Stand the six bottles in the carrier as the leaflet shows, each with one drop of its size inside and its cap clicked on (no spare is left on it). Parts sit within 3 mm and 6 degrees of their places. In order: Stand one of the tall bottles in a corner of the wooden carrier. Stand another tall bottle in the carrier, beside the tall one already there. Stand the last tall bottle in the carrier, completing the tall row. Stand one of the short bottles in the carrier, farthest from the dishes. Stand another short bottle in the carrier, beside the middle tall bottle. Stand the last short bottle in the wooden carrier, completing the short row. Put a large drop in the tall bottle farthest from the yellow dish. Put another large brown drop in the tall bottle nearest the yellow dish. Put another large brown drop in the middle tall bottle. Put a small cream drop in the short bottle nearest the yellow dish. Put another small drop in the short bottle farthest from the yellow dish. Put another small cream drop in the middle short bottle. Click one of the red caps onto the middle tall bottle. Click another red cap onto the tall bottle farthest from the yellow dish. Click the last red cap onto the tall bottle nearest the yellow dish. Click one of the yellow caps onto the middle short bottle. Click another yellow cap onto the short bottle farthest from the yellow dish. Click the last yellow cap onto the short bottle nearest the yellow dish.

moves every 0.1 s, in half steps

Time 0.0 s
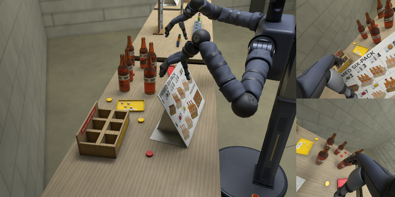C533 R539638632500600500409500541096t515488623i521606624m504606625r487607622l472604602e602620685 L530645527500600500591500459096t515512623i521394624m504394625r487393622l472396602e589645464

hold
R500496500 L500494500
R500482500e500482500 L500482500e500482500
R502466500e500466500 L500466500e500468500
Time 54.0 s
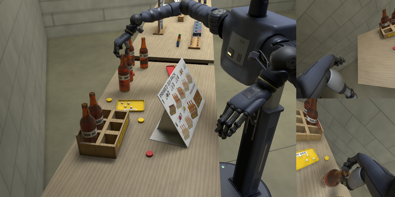C533 R460665628500600500410500457018t515529624i524561625m507561625r490541559l479540553e556604662 L563624408500600500594500534096t515512623i521394624m504394625r487393622l472396602e649624403

hold
hold
R500492498m499489496r500501499l500501499
R500484498
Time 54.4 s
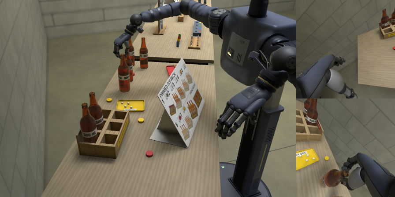C533 R460665628500600500410500457018t515528624i524561625m506561625r490542557l478541552e557604662 L563624408500600500594500534096t515512623i521394624m504394625r487393622l472396602e649623403

R501474494500498500500
R500464488r500501499
R499448473500496500500
R500442459500492500500
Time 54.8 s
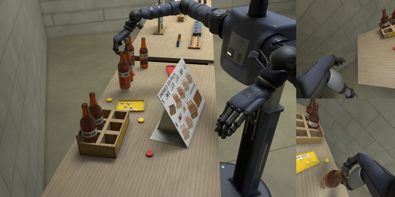C533 R460657624500600500411500455018t515528624i524561625m506560626r490543556l478542551e556604662 L563624408500600500594500534096t515512623i521394624m504394625r487393622l472396602e649623403

R497442442500488500500
R498446430500486500500
R496444420500484500500
R495446411500482500500
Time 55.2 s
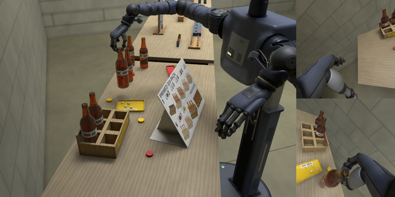C533 R459646608500600500417500445018t515528624i524561625m506560626r490543556l478542551e550604659 L563624408500600500594500534096t515512623i521394624m504394625r487393622l472396602e649623403

R497450405500482500500e453490472 Le500498500
R495454405500482500500
R490456406500482500500
R488464406500482500500
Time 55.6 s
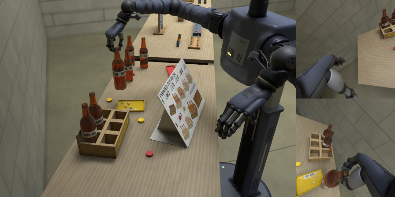C533 R457638587500600500425500434018t515528624i524561625m506560626r490543556l478542551e538602652 L563624408500600500594500534096t515512623i521394624m504394625r487393622l472396602e650623403

R485472403500480500500
R479476402500480502500
R477482402500482502500e443486438
R475488401500482500500
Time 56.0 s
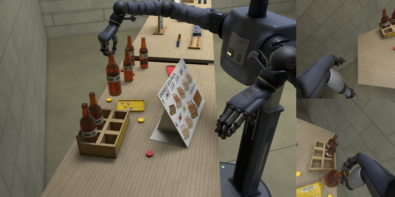C533 R451634565500600500436500423018t515528624i524561625m506560626r490543556l478542551e525600639 L563624408500600500594500534096t515512623i521394624m504394625r487393622l472396602e650623403

R470496404500482500500
R469504410500482502500
R467510420500484502500
R469510431498486502500
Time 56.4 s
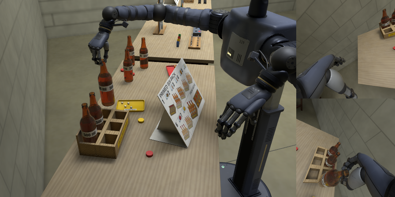C533 R445636548500600500445501416018t515528624i524561625m506560626r490543556l478542551e514601622 L563624408500600500594500534096t515512623i521394624m504394625r487393622l472396602e650623403

R474510446498488502500
R479510461500490500500t500521493
R486506477
R493502486500498502500
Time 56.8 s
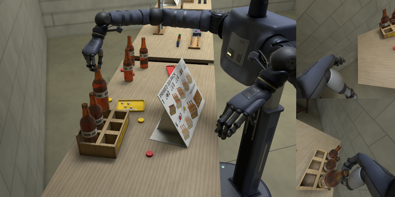C533 R439640538501600500452500412018t515528624i524561625m506560626r490543556l478542551e509602610 L563624408500600500594500534096t515512623i521394624m504394625r487393622l472396602e650623403

R497498495500498502500
hold
hold
hold
